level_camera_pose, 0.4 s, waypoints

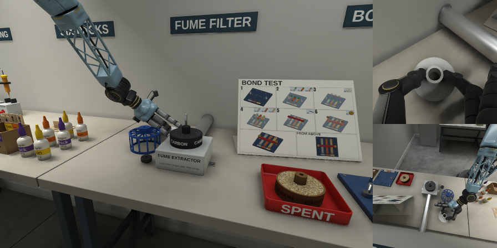R -102 300 896, 64 68 36, 51 -2 -86, 34, tips 0 -31 176, 30 121 160, 0 27 177, -30 123 159. Camera 334, 0 31 95, 100 0 0
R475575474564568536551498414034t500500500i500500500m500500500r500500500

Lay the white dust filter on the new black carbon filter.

R477558467565568534548498412018t500518494i500489508m500474491r500488509
